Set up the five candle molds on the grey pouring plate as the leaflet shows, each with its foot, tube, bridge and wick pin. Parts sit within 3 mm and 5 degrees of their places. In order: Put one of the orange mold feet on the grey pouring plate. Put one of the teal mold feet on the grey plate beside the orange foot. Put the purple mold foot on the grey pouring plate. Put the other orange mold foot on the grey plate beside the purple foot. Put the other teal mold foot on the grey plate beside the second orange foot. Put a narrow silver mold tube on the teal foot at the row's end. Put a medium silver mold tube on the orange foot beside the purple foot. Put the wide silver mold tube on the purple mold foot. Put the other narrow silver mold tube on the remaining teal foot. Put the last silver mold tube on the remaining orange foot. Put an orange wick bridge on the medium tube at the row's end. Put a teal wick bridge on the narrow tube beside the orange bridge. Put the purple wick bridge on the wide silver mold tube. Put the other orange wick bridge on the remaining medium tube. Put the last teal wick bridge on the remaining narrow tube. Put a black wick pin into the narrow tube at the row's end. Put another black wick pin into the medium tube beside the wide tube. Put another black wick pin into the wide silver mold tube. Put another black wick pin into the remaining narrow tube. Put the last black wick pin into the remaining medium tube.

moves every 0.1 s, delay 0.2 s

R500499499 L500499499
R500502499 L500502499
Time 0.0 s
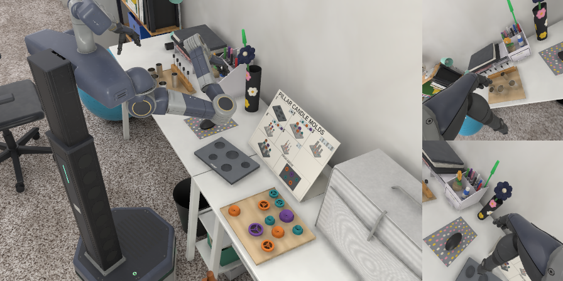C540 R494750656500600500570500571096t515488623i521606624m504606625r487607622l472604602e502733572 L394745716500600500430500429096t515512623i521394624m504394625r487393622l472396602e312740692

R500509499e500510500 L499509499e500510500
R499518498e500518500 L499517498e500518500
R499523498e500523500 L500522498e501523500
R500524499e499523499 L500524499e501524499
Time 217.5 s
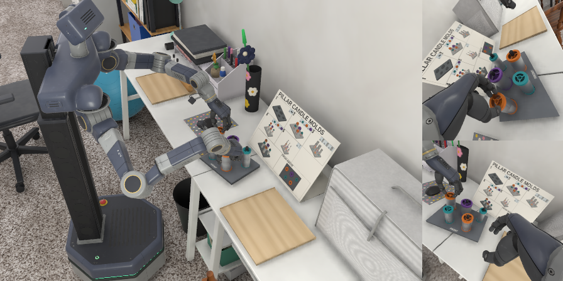C540 R506781557485597521581500559048t515515624i524578625m507579625r490540566l478540559e428763506 L502801630500600500417500555028t515475624i524432625m506432625r490460566l479461559e431759706

L499479500e505487502
L499482500
L499488500
L499494500
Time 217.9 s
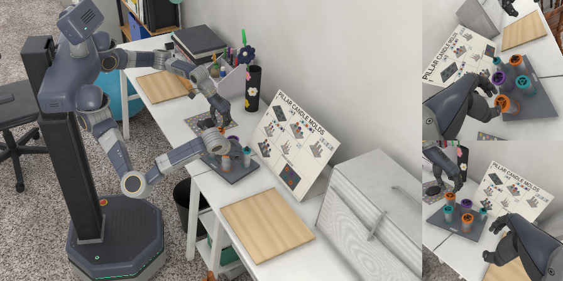C540 R506781557485597521581500559048t515515624i524578625m507579626r490540566l478540559e428763506 L502793630500600500417500555028t515475624i524432626m506432625r490460566l479461559e432755706

hold
hold
L495499510500499500500t500499500i500501500m500501500
L491498521500497500500t500494499i499504499m500503499r500499499
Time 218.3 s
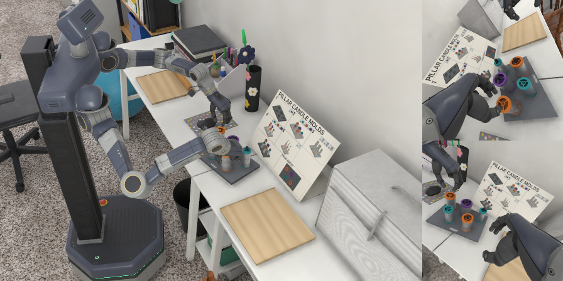C540 R506781557485597521581500559048t515515624i524578625m507579625r490540566l478540559e428763506 L502792630500600500417500555028t515475624i524432626m506432625r490460566l479461559e433754706

L487498533500495500500t500499500i500501500m501500500r500499500
L484498543500493500500t500496499i500503499m500502499e473504526
L482497548500492500500t500500501i500500501m500502500r500500501e468503528
L481497549500493500500t500498500i500501500m500501500e465504525
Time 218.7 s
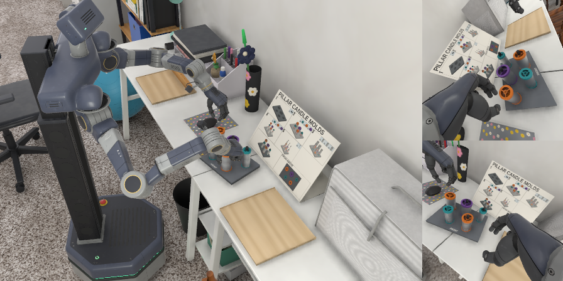C540 R506781557485597521581500559048t515515624i524578625m507579626r490540566l478540559e428763506 L497791644500600500413500549023t515471624i524435625m506433625r490459565l479461559e424756715

L481497549500493500500t500494499i499503500m500502500r500500498l500499498e464504522
L482498549500492500500t500501500i500500499m500500501r500500501l500500501e463504520
L482498549500492500500i500499500r500500501l500500501e463503517
L481497549500493501500e463502514
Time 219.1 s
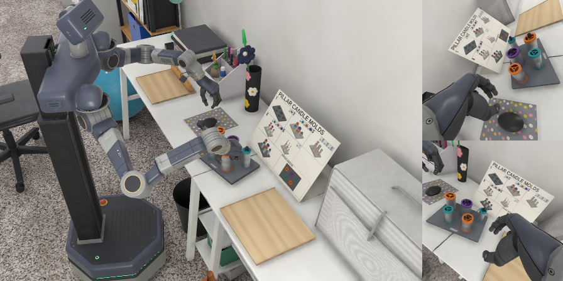C540 R506781558485597521581500559048t515515624i524578625m507579626r490540566l478540559e428763506 L490790663501600500408501540017t515468624i523437625m506435625r490460565l479461558e411758724

L481497549500493501500e463502511
L482497549500492500500e464502508
L482497549500492500500e465501506
L482498549501492500500e467500504
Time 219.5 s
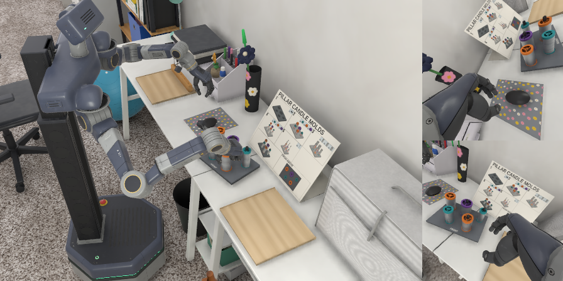C540 R506781558485597521581500559048t515515624i524578625m507579625r490540566l478540559e428763506 L482789685500600500404501528022t515471624i523435625m506435626r490460566l479461560e394759730

L481498549501493500500e468499503
L481497549500493500500
L482497549500492501500
L482497549500492501500
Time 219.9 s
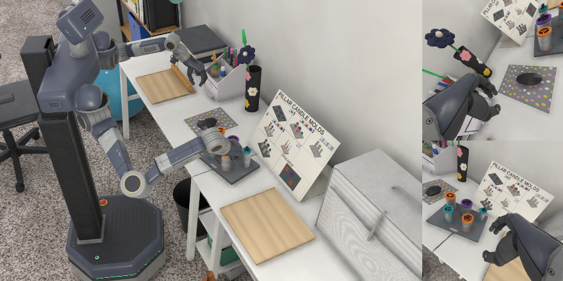C540 R506781558485597521581500559048t515515624i524578625m507579625r490540566l478540559e428763506 L473788710501600500401501515022t515471624i524435625m506435626r490460566l479461560e374760732

L482497549500492500500e479497499
L481497549500492500500e481496499
L481497548501493500500e485497499
L482497548501493500500e488496500
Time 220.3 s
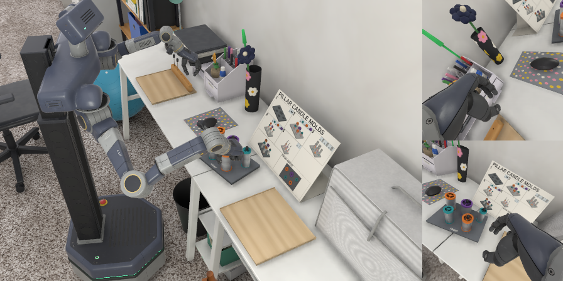C540 R506781558485597521581500559048t515515624i524578625m507579625r490540566l478540559e428763506 L465787732500600500400500503022t515471624i523435625m506435626r490460566l479461560e365759731

L482497549500492500500e491494501
L481497549500492500500e493494501
L481497548500492500500e496495501
L481497548500492500500e498493502
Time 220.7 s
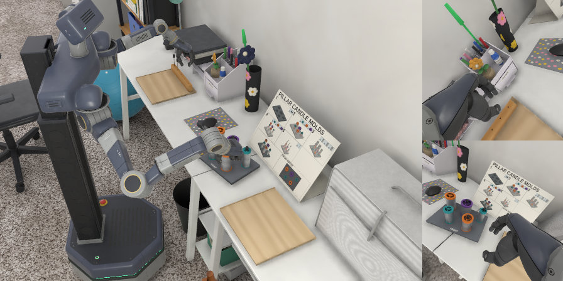C540 R506781558485597521581500559048t515515624i524578625m507579625r490540566l478540559e428763506 L457786754500600500400500491022t515471624i523435625m506435626r490460566l479461560e360757731

L482497549501492500500e501491504
L482498548501493500500e503491504
L483499545501493500500e505492504
L485502540501493500500e506493504
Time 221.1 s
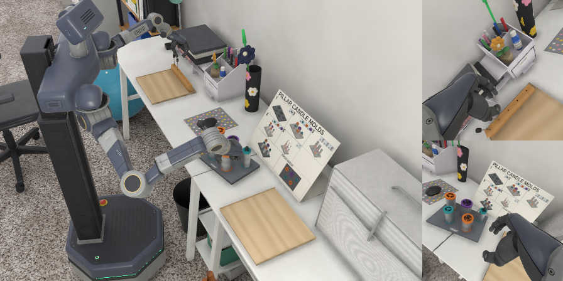C540 R506781558485597521581500559048t515515624i524578625m507579625r490540566l478540559e428763506 L449785776500600500402500480022t515471624i523435625m506435626r490460566l479461560e360754733

L490508525500494500500
L495512510500496500500
L498509502501498500500
hold
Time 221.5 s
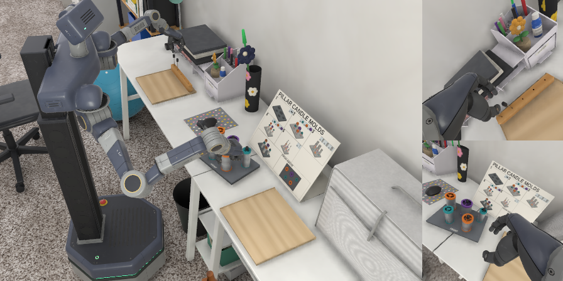C540 R506781558485597521581500559048t515515624i524578625m507579625r490540566l478540559e428763506 L444789788500600499404500471022t515471624i523435625m506435626r490460566l479461560e362753734

hold
hold
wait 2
L499499498
hold
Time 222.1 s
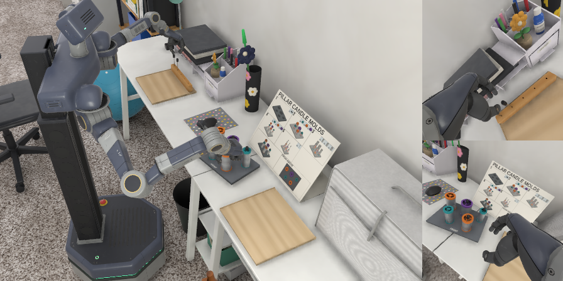C540 R506781558485597521581500559048t515515624i524578625m507579625r490540566l478540559e428763506 L444789788500600500404500471022t515471624i523435625m506435626r490460566l479461560e361754733

hold
hold
L500508499
L500517498
L500520498
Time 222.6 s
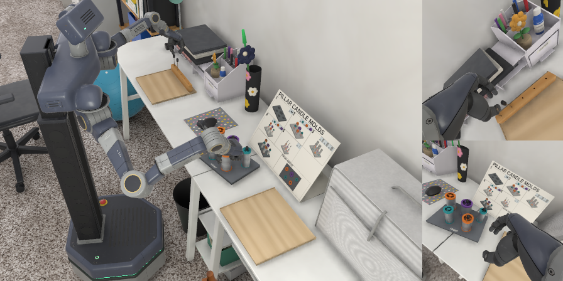C540 R506781558485597521581500559048t515515624i524578625m507579626r490540566l478540559e428763506 L444790788500600500404501471022t515471624i523435625m506435626r490460566l479461560e361754733

L500518499500500500500
L500516499
L499513499
L499507499
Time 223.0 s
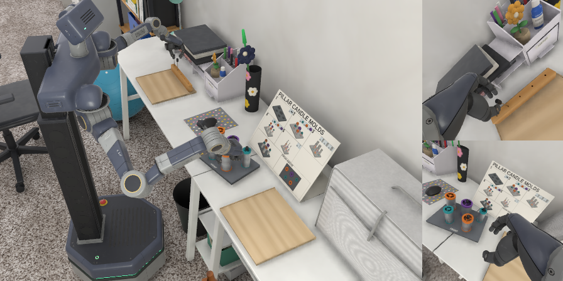C540 R506781558485597521581500559048t515515624i524578625m507579625r490540566l478540559e428763506 L445799787500600500404500471022t515471624i523435625m506435626r490460566l479461560e362759731

hold
hold
L499499500t500496500i500504500m500505500
Lt500495500m500506500
Li500505500m500506500
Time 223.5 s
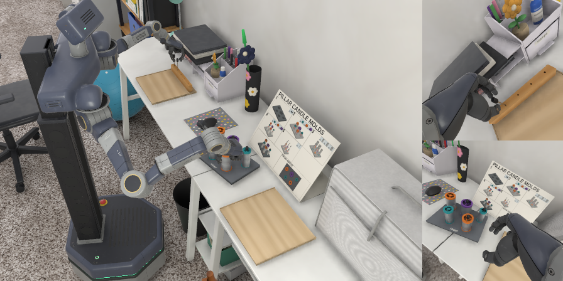C540 R506781558485597521581500559048t515515624i524578625m507579625r490540566l478540559e428763506 L445801787500600500404500471022t515471624i523435625m506435626r490460566l479461560e362760731

L500499500500501500500t500496500i500505500m500506500
Lt500496500i500505500m500506500
Lt500496500i500505500m500506499
L498498499500501500500t500501500i500505500m500501499
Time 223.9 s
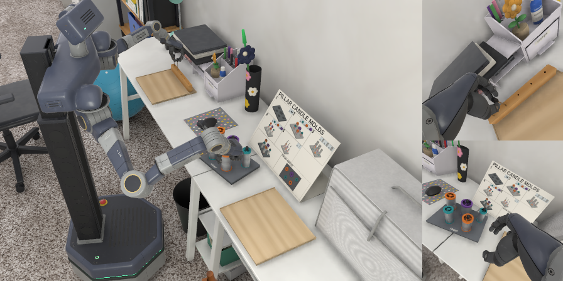C540 R506781558485597521581500559048t515515624i524578625m507579625r490540566l478540559e428763506 L445802788500600500404500472009t515466624i524441625m506443626r490460566l479461560e363760731

Lt500498499i500501499m500502499
L499499500t500493498i499502499m500504499r500500499l500500499
Lt501488496i499502498m500505498r500500497l501500497
Lt501490497i499503499
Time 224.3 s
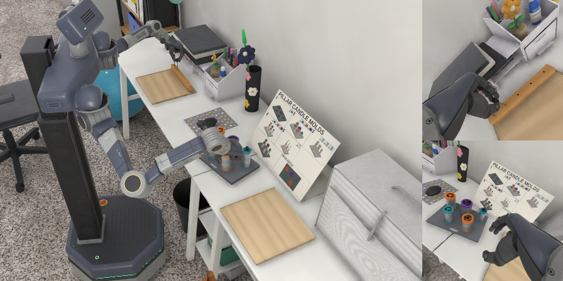C540 R506781558485597521581500559048t515515624i524578625m507579626r490540566l478540559e428763506 L445801788500600500404500473007t515466625i524444625m506445625r490460566l479461560e363760731

L499497499r500500497l501499497
L499489499t500492498i499504499r500500497l501500497e499492503
L499481499r500500497
L499475499500501500500r500500497l500500498
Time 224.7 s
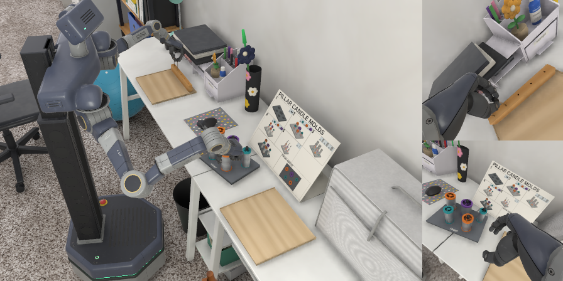C540 R506781558485597521581500559048t515515624i524578625m507579626r490540566l478540559e428763506 L445801788500600500404500473005t516464624i524443625m506445625r490460563l479461556e362758732

L500472497
L503472488500504500500r500499497l500499498
L506476476500507500500
L510484462500508500500e493498499
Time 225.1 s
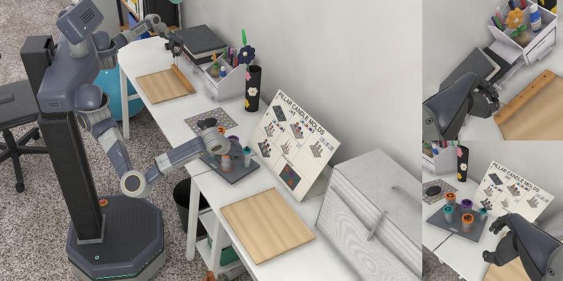C540 R506781558485597521581500559048t515515624i524578625m507579625r490540566l478540559e428763506 L445790787500600500403500474005t516465624i523444625m506445625r490460560l479460554e362754733

L512491452500508500500r499499498l500499499e492502498
L513494448499508500500t499491497e495505497
L514495448499509500500t499490497i499505498e499505498
L514495448499509500500t500489496m499505497r500498499l500499499e501504499
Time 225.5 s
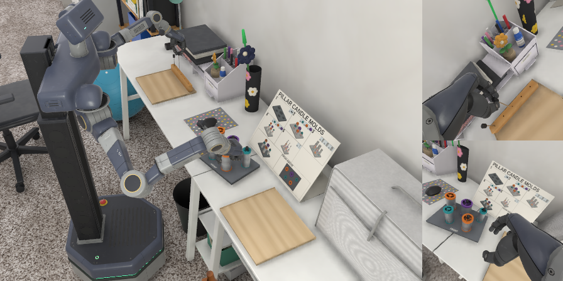C540 R506781558485597521581500559048t515515624i524578625m507579626r490540566l478540559e428763506 L450784769500600500401500486005t516464624i523444625m506445625r490459557l479459552e359754732

L513494448499508500500m499506497e504503500
L513494448500508500500e506503500
L512495452500508500500e509501501
L507496471499505500500t500491497m500505498
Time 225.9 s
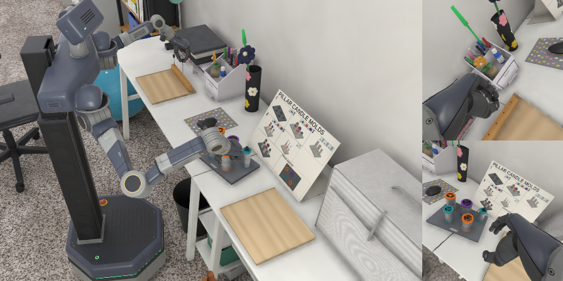C540 R506781558485597521581500559048t515515624i524578625m507579625r490540566l478540559e428763506 L456781746500600500400500499004t515464624i523444625m506445625r490457556l478458551e360756732

L502498491t500493498m500504499
Li500504499
hold
hold
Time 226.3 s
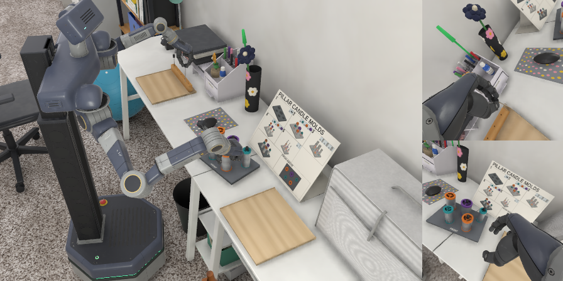C540 R506781558485597521581500559048t515515624i524578625m507579625r490540566l478540559e428763506 L459780736499600500400499505005t515464624i523444625m506445625r490457556l478458551e361756732

hold
L505497477500504500500
L512495455500508500500
L514494448501509500500e519497505
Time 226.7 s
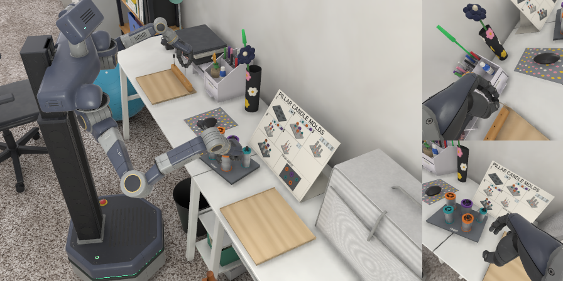C540 R506781558485597521581500559048t515515624i524578625m507579625r490540566l478540559e428763506 L459780735499600499400500506004t515464624i524444625m506446626r490457556l478458551e362756732

L514494448500508500500e521493506
L513494448500508500500
L513494449500509499500
L513494449499509499500
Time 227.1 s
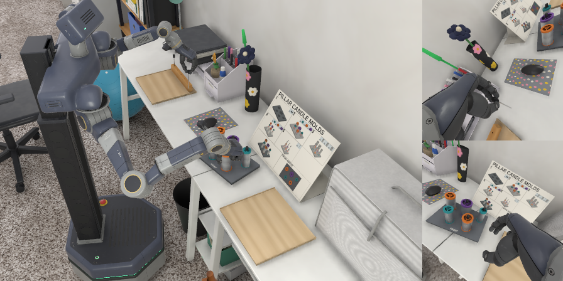C540 R506781558485597521581500559048t515515624i524578625m507579625r490540566l478540559e428763506 L466778712499600500402499519004t515464624i524444625m506446626r490457556l478458551e372754735

L514494449499508500500e536492501
L514494448500508500500e538489500
L513494448500509500500e541491496
L513494449500509500500e543492492
